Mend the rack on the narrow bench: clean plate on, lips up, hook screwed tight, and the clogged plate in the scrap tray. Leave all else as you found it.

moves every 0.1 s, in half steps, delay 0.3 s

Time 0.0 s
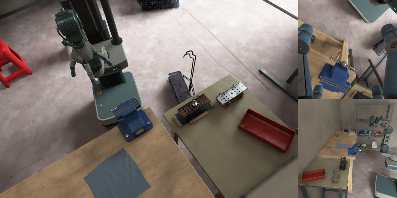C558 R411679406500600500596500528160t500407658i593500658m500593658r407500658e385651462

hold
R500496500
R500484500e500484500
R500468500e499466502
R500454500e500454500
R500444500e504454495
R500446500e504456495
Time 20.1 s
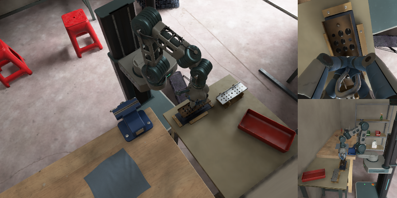C558 R538723376500600500529500596000t500492657i509500657m500511657r490500657e485625412

Rt500498500i502500500m500502500r498500500
R501500502500504500500t500496500i504500500m500504500r496500500
R501502502500530500500t500490498i509500499m500509499r491500498
R501500502500570500500t500489499i510500499m500509500r490500499
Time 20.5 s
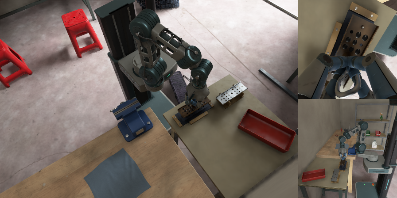C558 R538723376500600500482500598003t500490658i511500658m500512658r489500658e484625410

R500500500500600500500t500492500i507500500m500505500r494500500
R500500500498612501500t500498500i503500500r498500500
R500500500498612501500t500501500e516502526
R500500500500612500500t500501500
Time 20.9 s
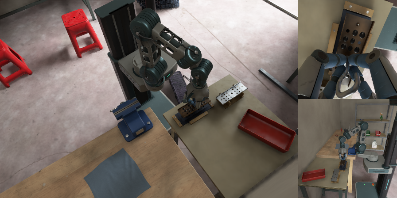C558 R538723377500600500515500599021t500480657i519500657m500520657r480500657e485625412

R500500500500612500500
R499500498500610500500
R500500500500610500500
R500500500500612500500
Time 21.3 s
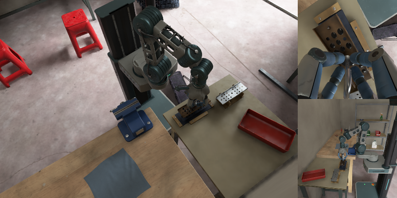C558 R538723377500600500582500557022t500480657i520500657m500520657r479500657e488626417

R500500500500612500500
R500500500500610500500
R500500500500610500500
R500500500500610500500
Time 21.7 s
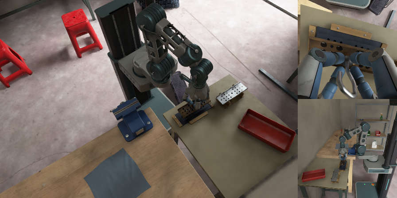C558 R538723376500600500598500480022t500480657i520500657m500520657r479500657e492626421

R500500500500612500500
R500500500500612500500
R500500500500610500500
R500498500500610500500
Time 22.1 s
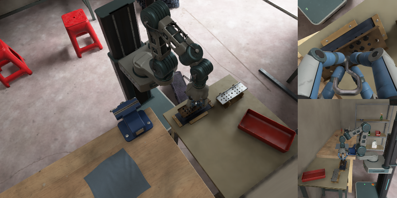C558 R538723376500600500554500416022t500480657i520500657m500520657r479500657e496626425

R500498500500610500500
R500500500500612500500
R500500500500612500500
R500500500500610500500
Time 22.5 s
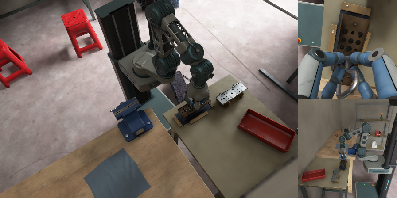C558 R538723376500600500477500403022t500480657i520500657m500520657r479500657e501626429

R501500502500610500500t500504500i496500500m500495500r505500500
R501500502498610501500
R500500500498612501500t500504500m500495500
R500500500500612500500t500504500i496500500m500495500r505500500
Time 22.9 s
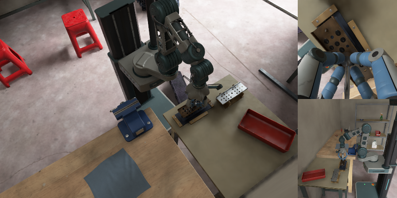C558 R538723376500600500414500449022t500480657i520500657m500520657r480500657e505625432

R500500500500612500500t500504500i496500500m500495500r505500500
R500500500500610500500t500504500i496500500m500495500r505500500
R500500500500586500500t500505500i496500500m500495500r505500500
R500500500500544500500t500505500i496500500m500499500r505500500
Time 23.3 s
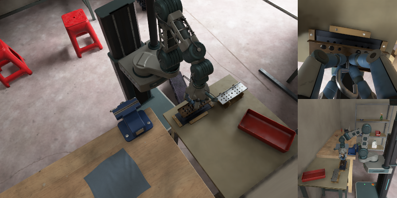C558 R538723377500600500404500528010t500485657i516500657m500514658r485500657e509625434

Rt500501500i495500500r506500500
R500500500t500502499i499500500m500497499r502500499
Rt500512493i483500490m500480489r518500489
R499502498500492500500t500523485i468500476m500465475r533500475
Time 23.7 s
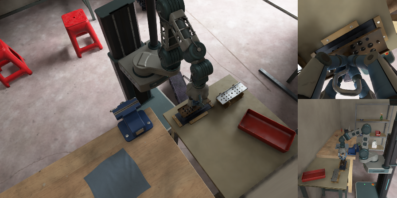C558 R538723377500600500429500570004t500489658i513500658m500512659r489500659e510625434

R499500498500456500500t500529478i459500464m500457463r542500463
R499500498500414500500t500528479i460500466m500458464
R499500498500392500500m500459465
R499500498499388498500
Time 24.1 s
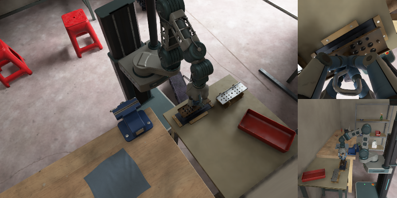C558 R538723377500600500425500566001t500490657i511500657m500510658r491500658e510625434

R499500498499388498500
R501500497501388497500
R501500497501388497500
R501500497501388497500
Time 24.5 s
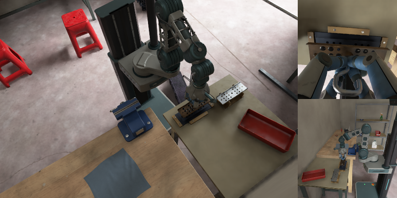C558 R538723377499600500400499496000t500490657i510500657m500510657r491500657e507625433

R502500499501388497500
R502500499502388499500
R502500499502388499500
R502500499502388499500
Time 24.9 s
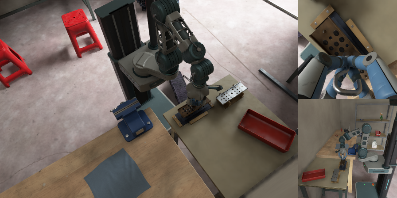C558 R538723377499600500433499426000t500490657i510500657m500510657r491500657e503626431

R502500499502388499500
R502500499502388499500
R502500499502388499500
R503500501503386501500
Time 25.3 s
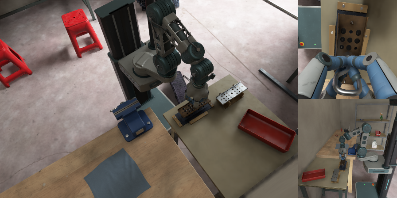C558 R538723377499600499507499400000t500490657i510500657m500510657r491500657e498626428

R503500501503386501500
R503500501503388501500
R503500501501388502500
R501500502501388502500
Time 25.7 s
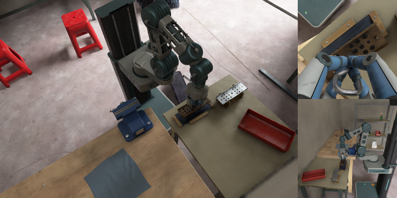C558 R538723376500600499577500436000t500490657i510500657m500510657r491500657e493626424

R501500502500388500500
R501500502500388500500
R501500502501388502500
R501500502499388503500
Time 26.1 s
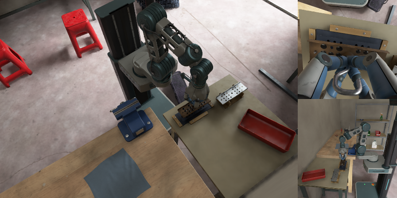C558 R538723376500600500599500512000t500490657i510500657m500510657r491500657e489626419

R501500502498388501500
R499500503500390500500t500527480i460500465
R498500501500390500500
R498500501498396501500t500521486i468500475m500468476r532500475
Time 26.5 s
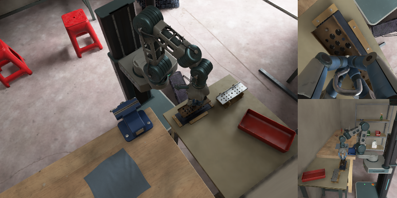C558 R538723376500600500560500580000t500490657i510500657m500509657r491500657e486626414

R498500501498434501500t500507496i488500493m500488493r512500493
R498500501498478501500t500499500i501500500m500501500r499500500
R498500501500502500500t500497500i503500500m500503500r497500500
R500500500500514500500t500495500i505500500m500505500r495500500
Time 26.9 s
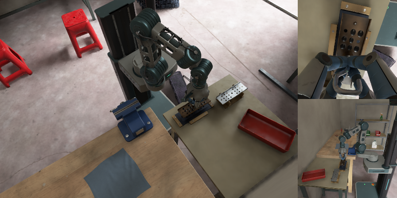C558 R538723377500600500489500599000t500490657i511500657m500510657r491500657e484625411

R500500500500550500500t500491499i509500499m500510499r490500499
R500500500498588501500t500492500i507500500m500508500r490500499
R500500500498606501500t500496500i504500500r494500499
R500500500500610500500r498500500
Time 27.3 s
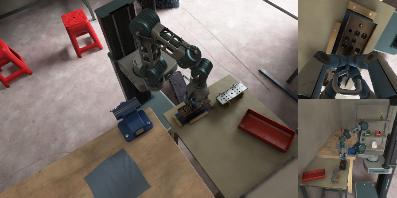C558 R538723377500600501493499600009t500486657i514500657m500513657r487500658e484625411

R500500500500612500500
R500500500500612500500
R500500500500612500500
R500500500500612500500e523500526
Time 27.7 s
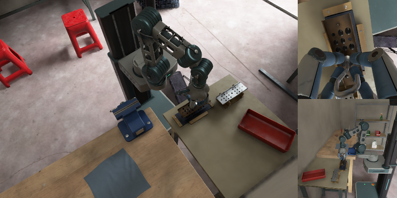C558 R538723377500600500564500577021t500480657i520500657m500520657r479500657e486626415

R500500500500610500500
R500500500500610500500
R499500498500610500500
R500500500500612500500
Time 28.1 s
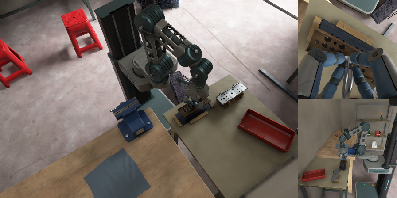C558 R538723377500600500600500507021t500480657i520500657m500520657r480500657e490626420

R501500502501612502500
R500500500501610502500
R499500498500610500500
R500498500498612501500
